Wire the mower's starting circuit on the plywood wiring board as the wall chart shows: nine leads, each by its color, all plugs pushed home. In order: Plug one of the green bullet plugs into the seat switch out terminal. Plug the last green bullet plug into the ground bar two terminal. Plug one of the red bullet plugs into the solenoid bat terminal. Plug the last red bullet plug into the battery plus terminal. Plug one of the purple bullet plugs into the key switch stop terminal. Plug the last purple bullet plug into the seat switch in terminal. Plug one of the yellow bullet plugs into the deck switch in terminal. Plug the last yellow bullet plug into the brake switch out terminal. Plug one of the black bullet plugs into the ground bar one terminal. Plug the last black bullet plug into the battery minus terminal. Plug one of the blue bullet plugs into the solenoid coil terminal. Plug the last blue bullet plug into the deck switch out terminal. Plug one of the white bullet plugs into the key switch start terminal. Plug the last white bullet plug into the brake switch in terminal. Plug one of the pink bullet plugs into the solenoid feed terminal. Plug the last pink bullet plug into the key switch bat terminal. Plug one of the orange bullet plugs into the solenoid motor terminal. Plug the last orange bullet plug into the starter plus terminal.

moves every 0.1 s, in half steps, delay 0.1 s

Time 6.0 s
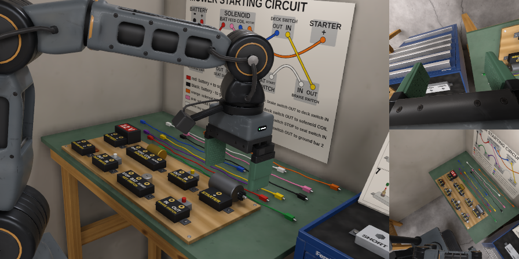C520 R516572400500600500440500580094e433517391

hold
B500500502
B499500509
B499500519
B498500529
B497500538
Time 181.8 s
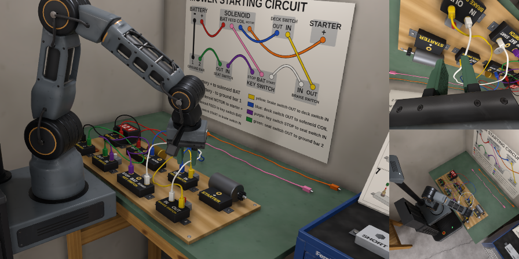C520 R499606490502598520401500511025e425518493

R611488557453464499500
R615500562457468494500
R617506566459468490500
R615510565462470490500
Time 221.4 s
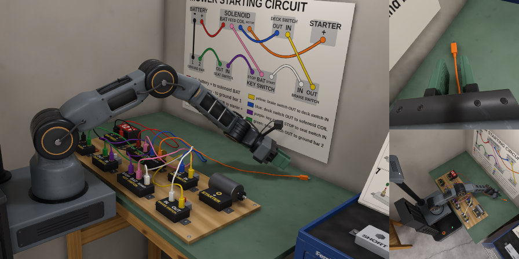C520 R581634548585549481479500402022e475565527

R553520489500502500500
R551522490
R539522494501502498500
R524522496
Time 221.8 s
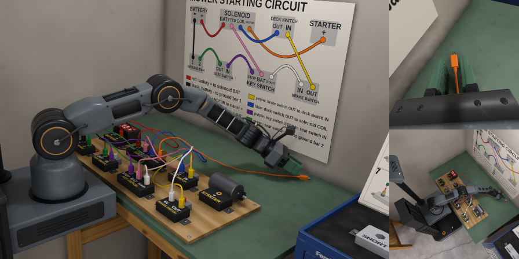C520 R590638546585549480478500403022e479575526

R511520498
R504516500
R500510500
hold
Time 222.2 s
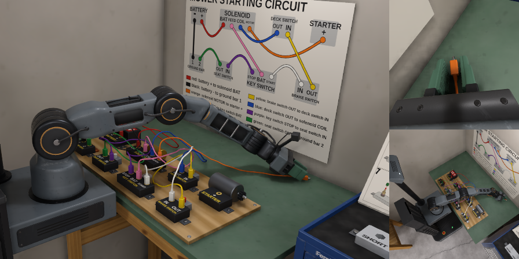C520 R594642545585549480477500403022e481582526

hold
R500506500499500502478
hold
hold
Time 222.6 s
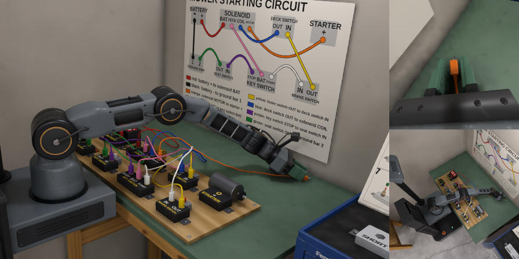C520 R594642545585548480477500403022e481582526

hold
hold
hold
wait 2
R496494495
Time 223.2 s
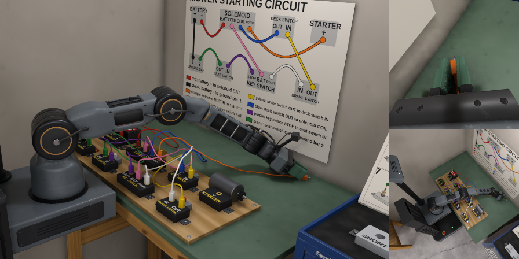C520 R594642546585548480477501403012e481582526

R494480491
R491450492
R488424490
R488396490
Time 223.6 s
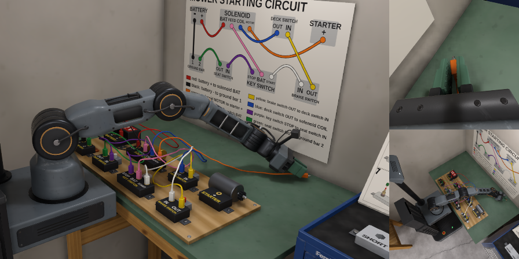C520 R592635544585549480477500403012e479572525

R485382486501504503500
R475388477503516514500
R463414465509530527500
R452446457516540539500
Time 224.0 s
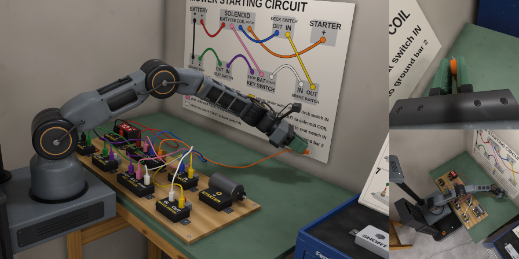C520 R589615541582552477472500404012e474560523

R444472454521546545500
R435482449526548548500
R426488445530548546500
R412488434532550542500
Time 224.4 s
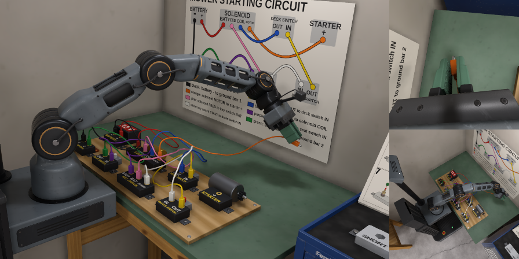C520 R577606532554577465444501417012e473555520

R398490425534550539500
R390490420541550536500
R389490421544550531500
R391492422545550526500
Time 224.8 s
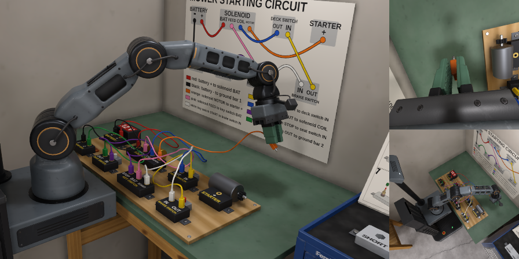C520 R557604517519595475419501442012e467543510

R393496426546550525500
R405506437549550520500
R418516447552550515500
R429522455551548509500
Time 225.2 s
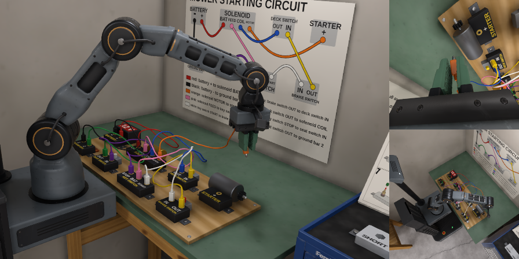C520 R535603502499600506403501474012e454531497

R438526460549546505500
R450528468541540503500
R463528476532530499500
R478528486520518499500
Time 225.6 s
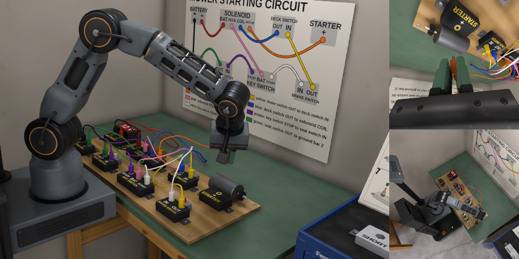C520 R522608494503592540400500507012e446526489

R490524494509508501500
R497516498502504501500
hold
hold
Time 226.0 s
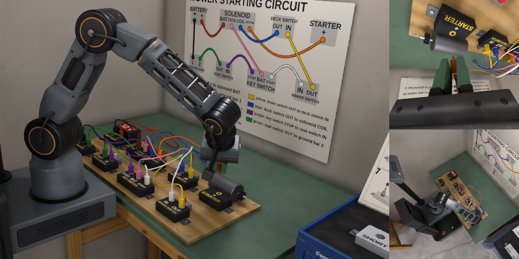C520 R519613492508587548401500516012e445526487

hold
R503514507
R503532514
R504556524
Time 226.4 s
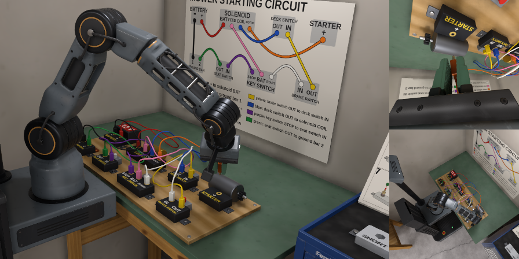C520 R519614492508588548401500516012e446526487

R503570528
R502562523
R503542514
R501524506
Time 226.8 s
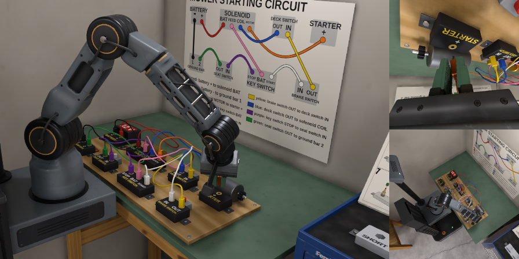C520 R520627497507588548401499516012e452530487

R499514502
R500512500
R500512500
R500512500
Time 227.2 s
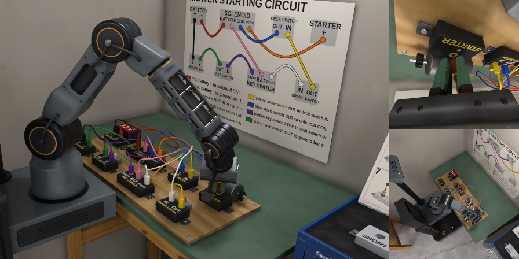C520 R520631498508588548401500516012e454531487

R500516500
R500520500
R500520500
R500520500
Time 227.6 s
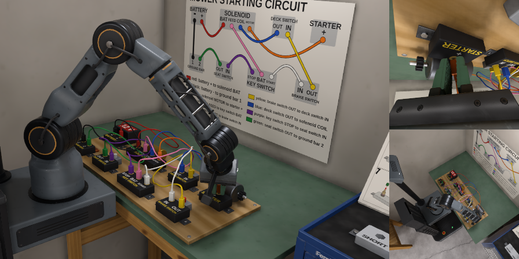C520 R520632498508587549401500516012e455532486

R500512500
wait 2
R500508500
R500504500497500501510
R500504500497500501506
hold
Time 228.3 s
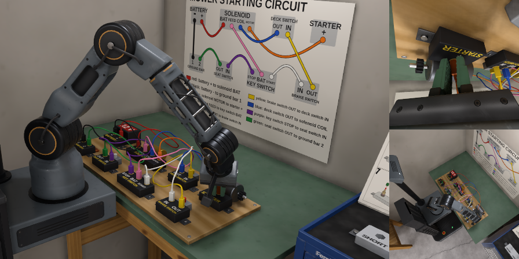C520 R520633498508587549401500516012e456532486

hold
R500500500
R499490497
R499476494
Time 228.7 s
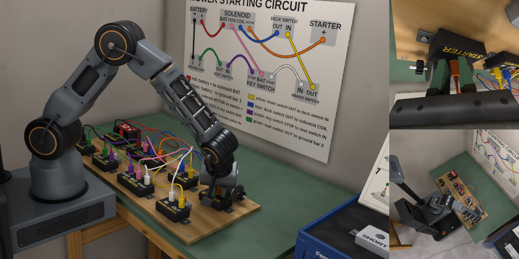C520 R520633498508587548401500516018e455532486

R498456489
R497440486
R499422483497500501500
R501410477489500502540
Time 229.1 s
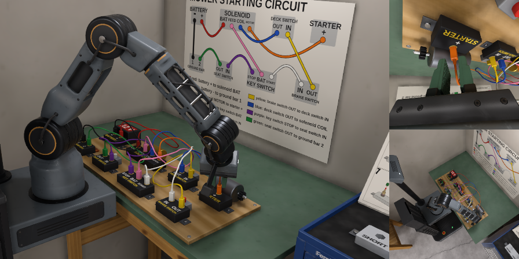C520 R519623495508588548401500516018e451529487

R505412456475500503540
R506420432462500507540
R506430421457500508540
R506436421454500509500
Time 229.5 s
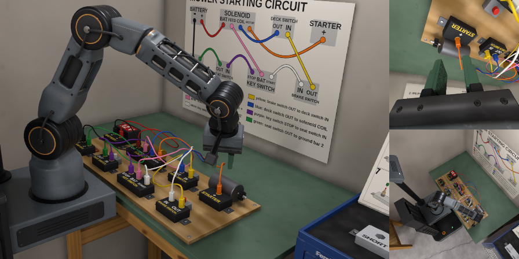C520 R520603482504597525401500516038e442524488

R506444432458500506500
R505456448468500506500
R504472464479498503500
R502484478486498503500
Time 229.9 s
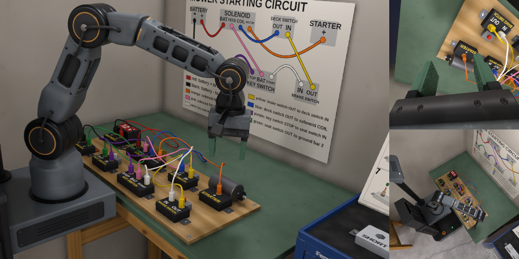C520 R521594471501600502401500516060e441524489

R500492488492500502500
hold
hold
hold
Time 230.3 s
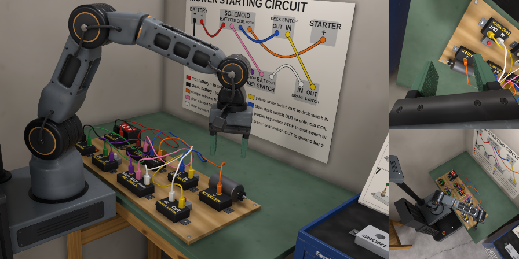C520 R521593469500600498401500516060e441524489

hold
hold
hold
hold
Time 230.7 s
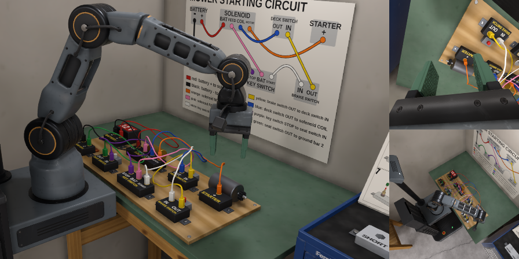C520 R521593469500600498401500516060e441524489

hold
hold
hold
hold
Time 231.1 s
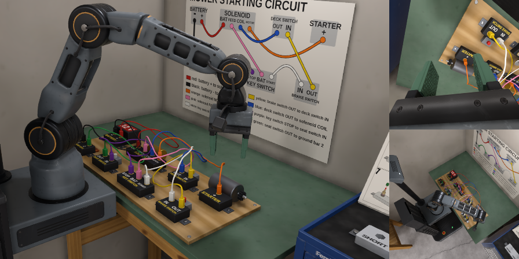C520 R521593469500600498401500516060e441524489

done
